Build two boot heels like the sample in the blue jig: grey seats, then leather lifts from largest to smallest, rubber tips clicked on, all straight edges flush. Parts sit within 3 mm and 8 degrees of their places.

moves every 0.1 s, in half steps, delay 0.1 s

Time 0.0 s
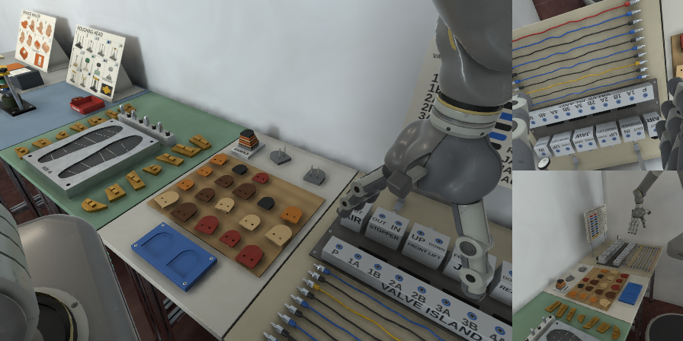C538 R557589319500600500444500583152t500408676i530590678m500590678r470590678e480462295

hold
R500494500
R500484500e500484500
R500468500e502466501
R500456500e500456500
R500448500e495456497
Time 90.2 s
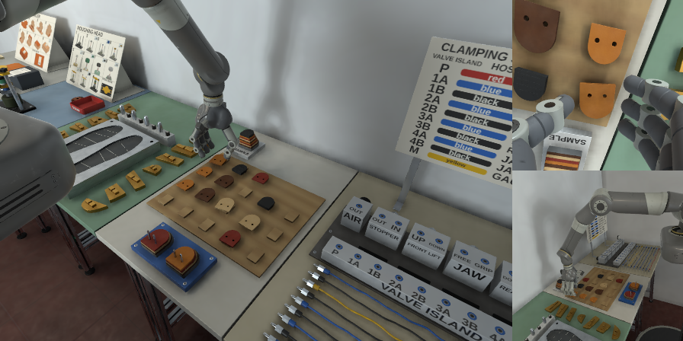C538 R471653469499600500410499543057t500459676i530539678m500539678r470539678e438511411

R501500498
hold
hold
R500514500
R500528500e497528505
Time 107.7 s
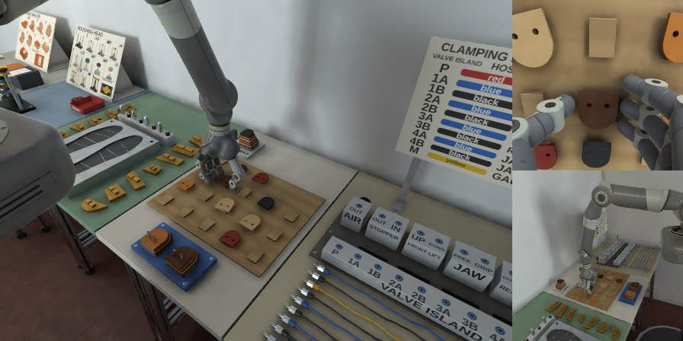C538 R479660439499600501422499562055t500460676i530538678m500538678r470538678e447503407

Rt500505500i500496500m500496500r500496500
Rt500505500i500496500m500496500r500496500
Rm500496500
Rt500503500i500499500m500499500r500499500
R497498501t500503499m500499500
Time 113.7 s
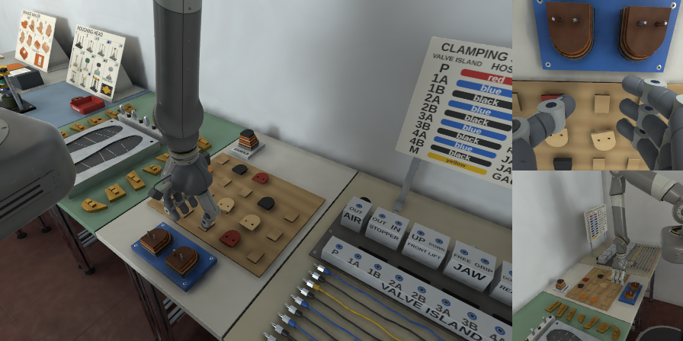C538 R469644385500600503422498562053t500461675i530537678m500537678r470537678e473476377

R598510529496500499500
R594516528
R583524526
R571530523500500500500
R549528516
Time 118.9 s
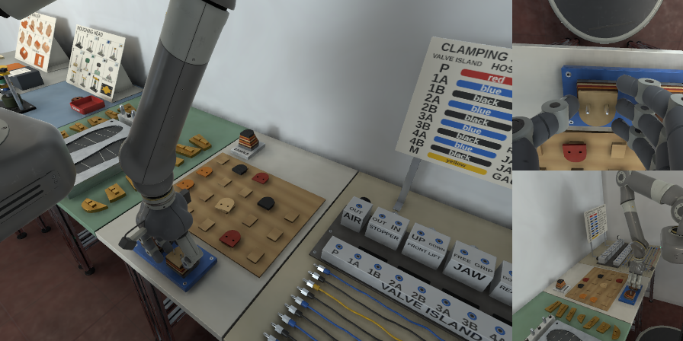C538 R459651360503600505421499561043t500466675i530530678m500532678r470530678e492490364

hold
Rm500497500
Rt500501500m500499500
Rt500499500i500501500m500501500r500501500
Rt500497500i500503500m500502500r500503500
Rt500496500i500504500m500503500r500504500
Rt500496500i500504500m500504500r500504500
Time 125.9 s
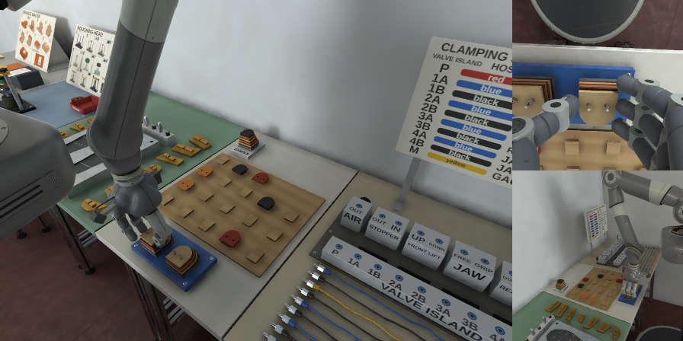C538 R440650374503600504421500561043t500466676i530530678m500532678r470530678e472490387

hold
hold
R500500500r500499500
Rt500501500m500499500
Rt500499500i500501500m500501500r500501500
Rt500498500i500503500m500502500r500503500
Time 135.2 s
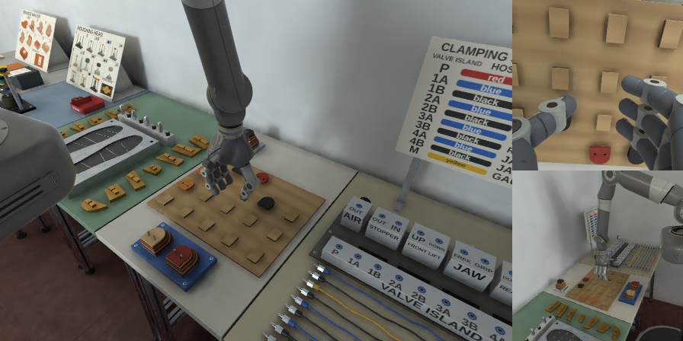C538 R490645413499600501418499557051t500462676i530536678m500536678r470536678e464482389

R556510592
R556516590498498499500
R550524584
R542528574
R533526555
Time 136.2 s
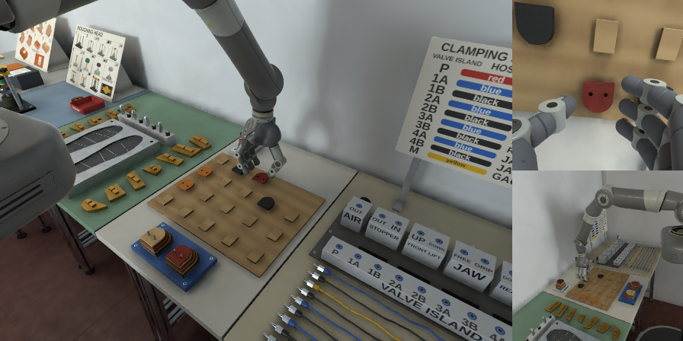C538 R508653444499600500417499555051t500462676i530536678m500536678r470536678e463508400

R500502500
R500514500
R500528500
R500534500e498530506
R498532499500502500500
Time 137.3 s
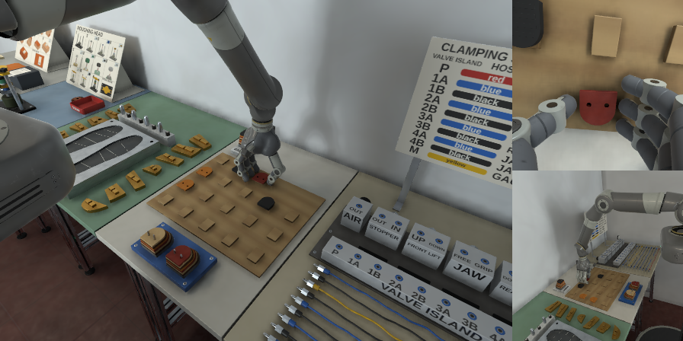C538 R508660444499600500417499556051t500462676i530536678m500536678r470536678e464514401

Rt500505500i500496500m500495500r500496500
Rt500505500i500496500m500496500r500496500
Rt500501500i500500501m500501500r500500501
Rt500503499i500499500m500499500r500499500
R500498500t500503499
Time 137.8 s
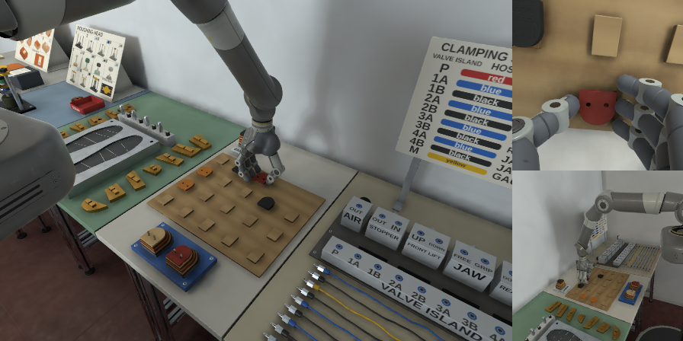C538 R508660444500600500417499556043t500466676i530531678m500532678r470531678e463514401

R500484500t500504499i500498499m500497499r500498499
R498464496m500497500
R486448486i500499500r500499500
R469444470
R450460452500502500500t500502500
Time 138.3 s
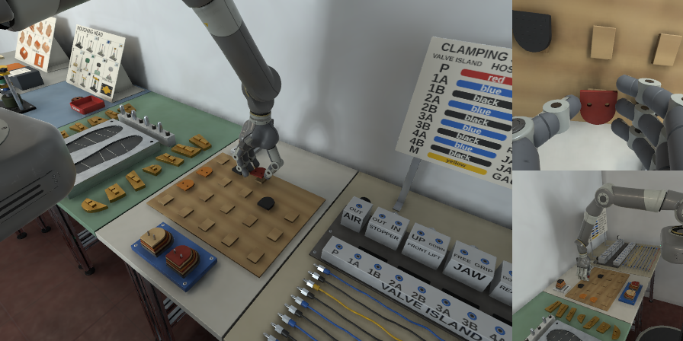C538 R506652442499600501417499556041t500468675i530530677m500532678r470530677e463507400

R435480435i500499500m500496499r500499500
R428492428
R428492428499502502500t500503500e481450490
R425492429e482454488
R427492430498502499500r500499500e488458485
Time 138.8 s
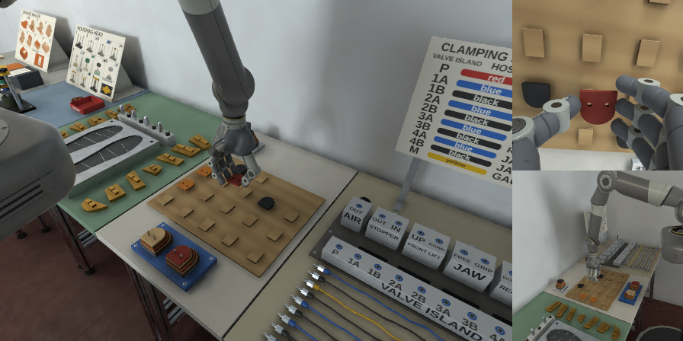C538 R488647424500600501418499557041t500468676i530529678m500532678r470529678e458489396

R428492428i500499500m500496499e494462484
R428492428499502502500e498466482
R428492428t500503499r500499500e500472481
R428492428499502502500
R427492430499502502500
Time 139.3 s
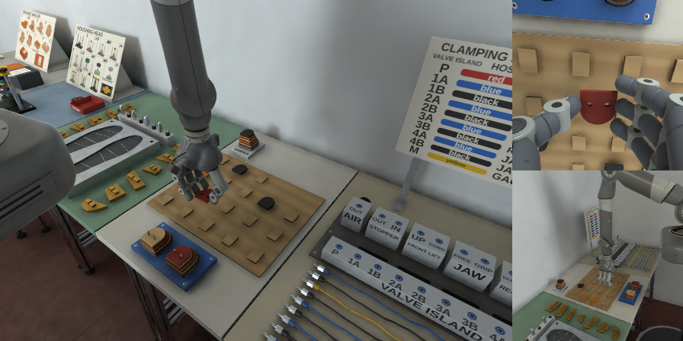C538 R468645404500600501419499559041t500468676i530528678m500532678r470528678e457479391

R427492430
R429492429499502502500
R429496429
R436502434
R447506439
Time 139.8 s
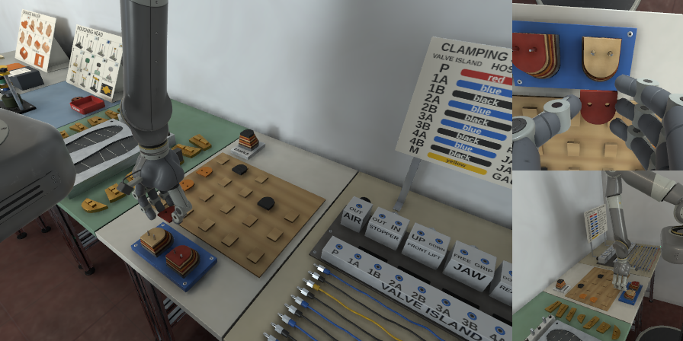C538 R448643384499600501420499560041t500468676i530528678m500532678r470528678e461475386

R462506453
R473506468
R485504483
hold
hold
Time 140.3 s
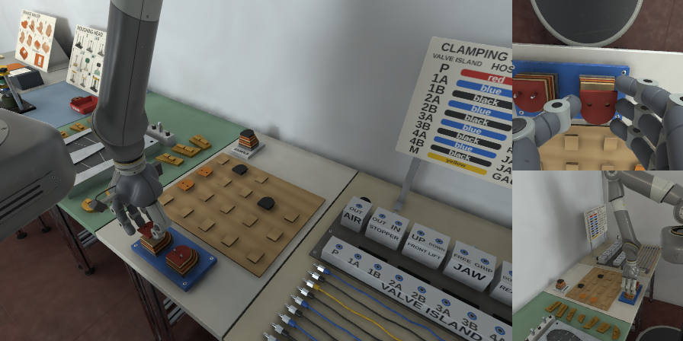C538 R440644375499600501420499560041t500468676i530528678m500532678r470528678e466480386

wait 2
R501504498504502498500
R504508498507502497500
R502512497
R500516500502500501500
R497520501502500501500
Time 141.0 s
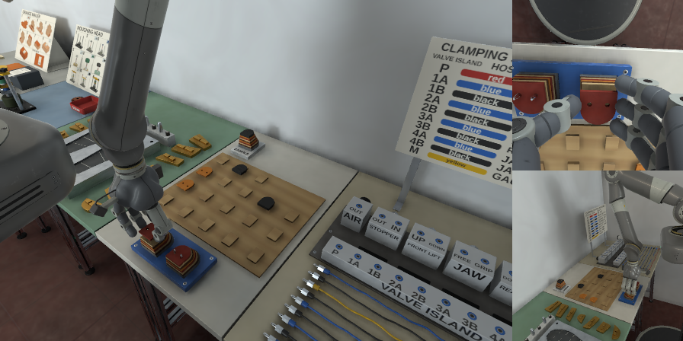C538 R441646374500600503421498561041t500468676i530528678m500532678r470528678e469483386

R498522499
hold
R500504500
R500500500
hold
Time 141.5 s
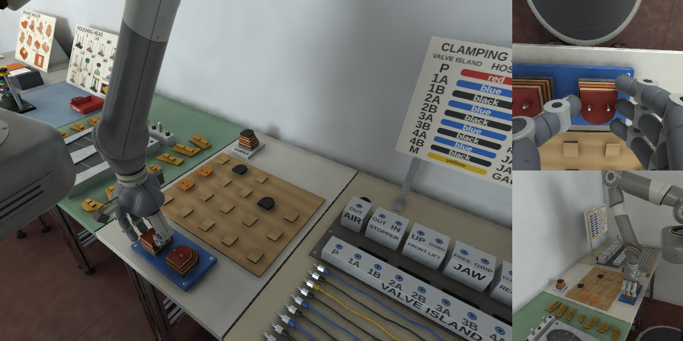C538 R441650374500600504421497561041t500468676i530528678m500532678r470528678e472488386

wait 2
Rt500501500m500497500
Rt500499500m500499500
Rt500498500i500502500m500502500r500502500
Rt500497500i500503500m500503500r500503500
Rt500496500i500505500m500504500r500505500
Rt500497500
Ri500503500m500501500r500504500
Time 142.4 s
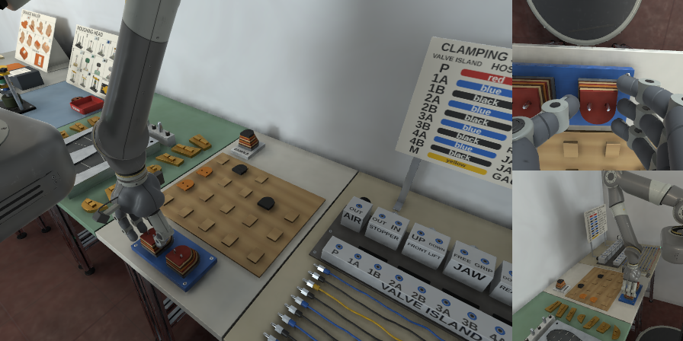C538 R441650374500600504421497561046t500465676i530531678m500535678r470530678e472488386

Ri500502500r500503500
R501490503t500499500
R503472507
R508464524e472452491
R515470553e458450501
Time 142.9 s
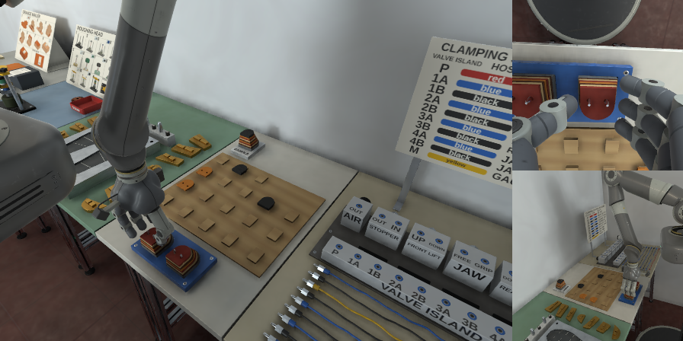C538 R441647375500600504421497561050t500463676i530534678m500536678r470534678e470484386

R522484579497498501500e441460516
R526496594
R528504603500498500500
R528506603500496500500
R529506601
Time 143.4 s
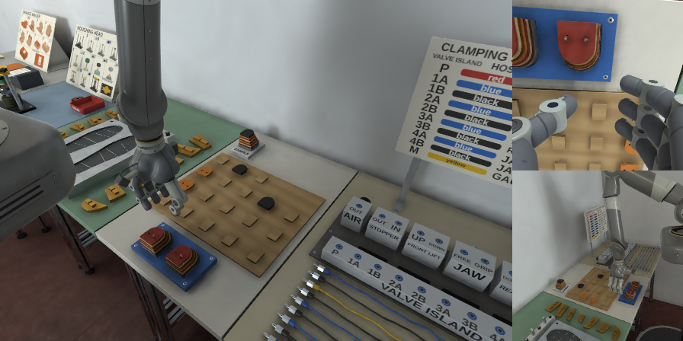C538 R447643397499600503420498559050t500463676i530534678m500536678r470535678e456476390

R528504603497498501500
R528504603
R529506601500496500500
R529510598
R529512601500498500500e460548536
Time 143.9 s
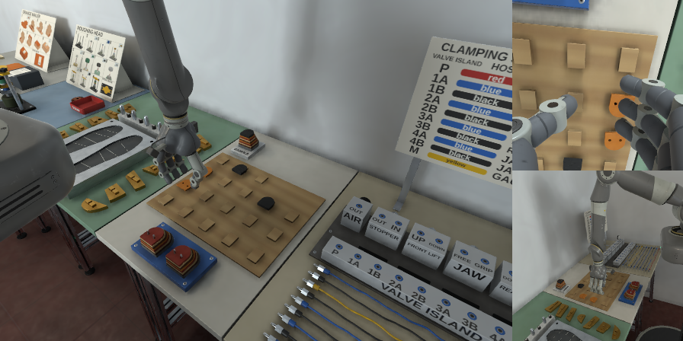C538 R454645425498600502418498557050t500463676i530534678m500536678r470535678e439481400

R525518596e465554535
R521526584501498498500e484558528
R521530566e496556521
R514524548
R508516527
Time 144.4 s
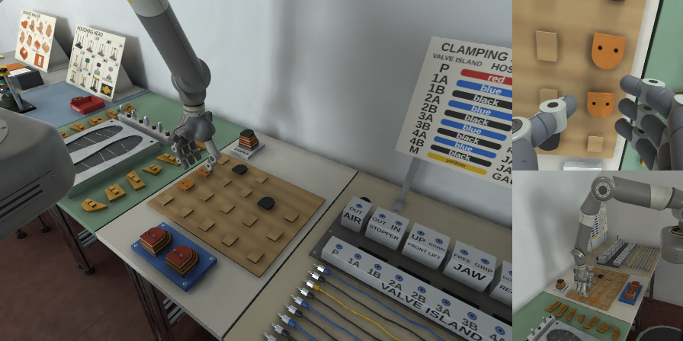C538 R461651449498600501417498556050t500463676i530534678m500536678r470535678e432496409

R503506509
R502500501
hold
R500500500500500500500
hold
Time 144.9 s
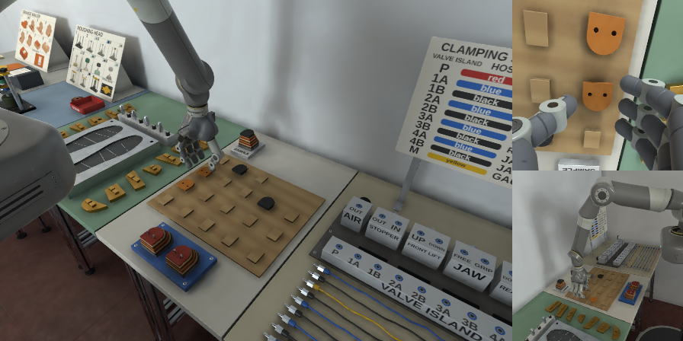C538 R462653453499600501417498556050t500463676i530534678m500536678r470535678e433499410

hold
R501514498
R500530500
R500536500
R500530500
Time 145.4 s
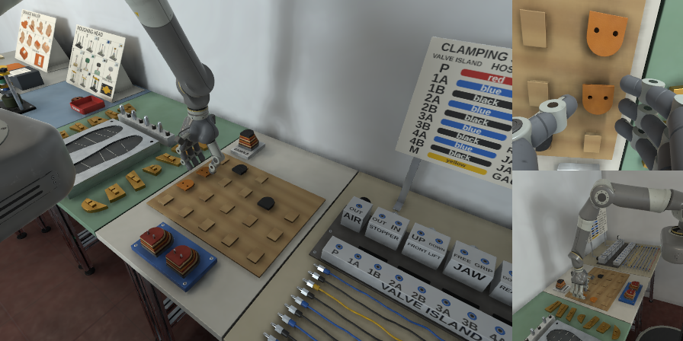C538 R462656453499600501417498556050t500463676i530534678m500536678r470535678e433502410

R500518500
hold
R500502500
hold
Rt500504500i500497500m500495499r500497500
Ri500496500m500494499r500496500
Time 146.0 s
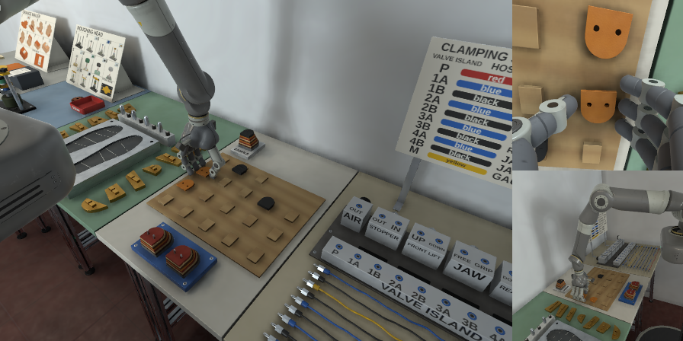C538 R462660453499600501417499556050t500463676i530534678m500536678r470535678e434506411

Rt500504500
Rt500504500i500496500m500495500r500496500
Rt500500501i500501500m500501500r500501500
Rt500503499i500499500m500499500r500499500
R497498501t500504499
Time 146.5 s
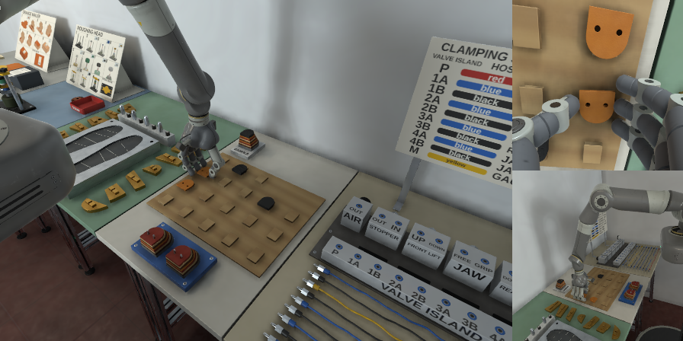C538 R462660453499600501417499556041t500466676i530530678m500530678r470531678e434506411

R498482499m500498500r500498500
R501460496i500499500
R502446475i500499500m500497500
R502446446
R504462418500502500500i500499500
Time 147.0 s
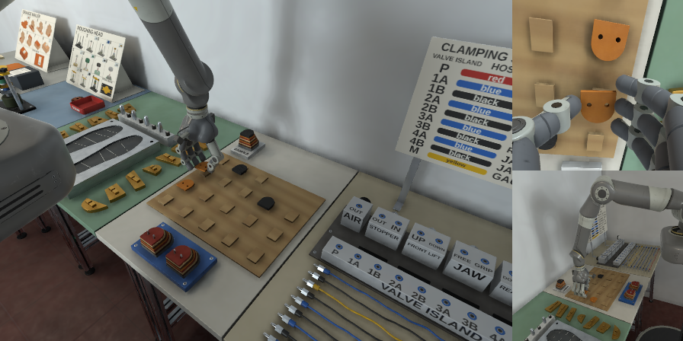C538 R462651449499600502417498556040t500468675i530529678m500531678r470529678e434498409

R505482398r500499500
R506492389497502501500
R506492389t500503500m500497499
R505490391500502500500
R503490390500504500500i500499500m500496499
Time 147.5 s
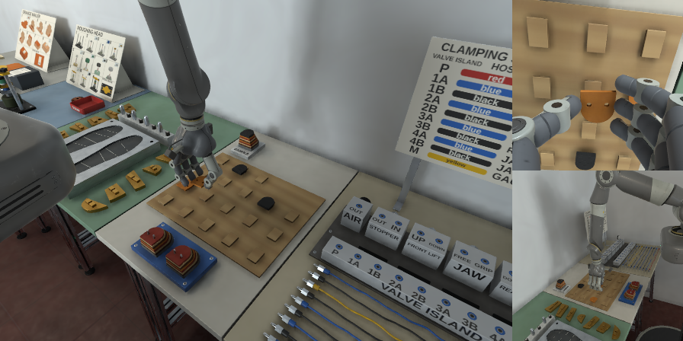C538 R464647420499600501418499557039t500468675i530529677m500531678r470528678e445483400

R505490391
R505492391r500499500
R504492392499502502500
R503492390m500495499
R503492390e574492429
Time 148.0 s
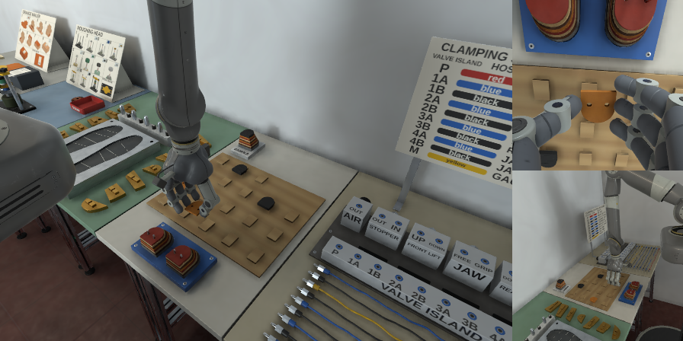C538 R465644390499600502419499559039t500469676i530528677m500531678r470527678e465476385

R500494392498502499500e574498424
R487498403e561508437
R474504416499502502500e548516453
R470508440e536520471
R475506462e523520484
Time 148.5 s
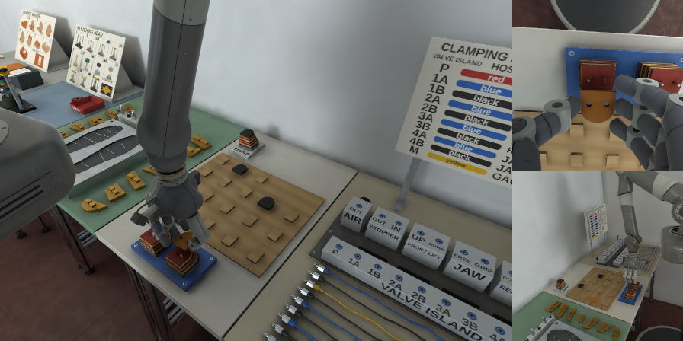C538 R462643364499600501420499560039t500468676i530528677m500530678r470527677e483477367

R484504480e511512495
Re502504501
hold
hold
hold
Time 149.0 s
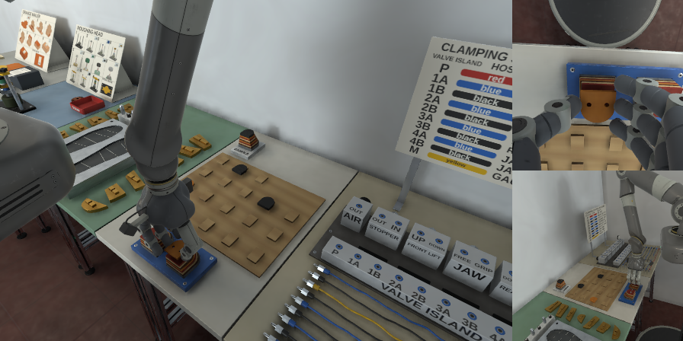C538 R460644360499600501420499560039t500468676i530528677m500530678r470527677e486480365

R501504498504502501500
R501506498507502500500
R501512498
R498516499503500499500
R499516502
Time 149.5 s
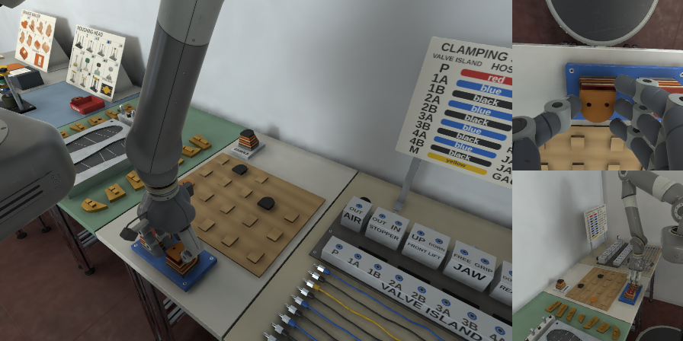C538 R460646360499600504421497561039t500468676i530528677m500530678r470527677e490482362

R500514500
hold
hold
hold
Rm500497499
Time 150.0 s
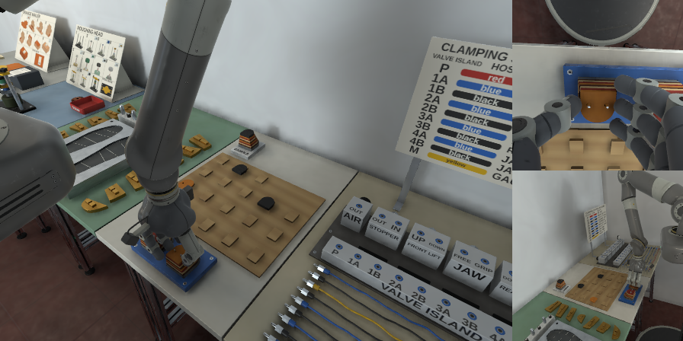C538 R460649360499600505421497561039t500468676i530528677m500530678r470527677e491486362

Rt500501500m500499500
Rt500499500i500501500m500501500r500501500
Rt500498500i500503500m500502500r500503500
Rt500496500i500504500m500503500r500504500
Rt500495500i500505500m500504500r500505500
Rt500496500i500504500m500503500r500505500
Ri500503500
R499498502
